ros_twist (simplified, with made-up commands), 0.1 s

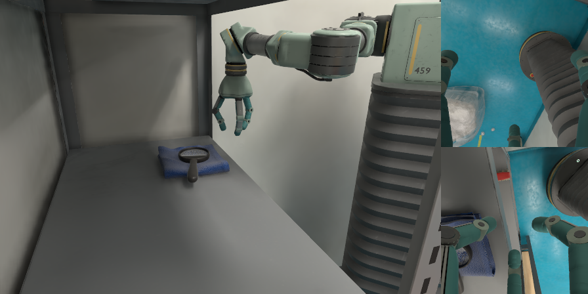R 303 -497 1024, 0 0 -100, -12 99 0, 51, tips 0 -34 147, 29 17 146, -29 17 147. L 418 142 1151, 0 0 -100, 0 -100 0, 142, tips 0 82 147, 71 -41 147, -71 -41 147. Camera 1093 -154 1275, -84 -42 -34, -44 90 0

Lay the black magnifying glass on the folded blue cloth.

finished: true
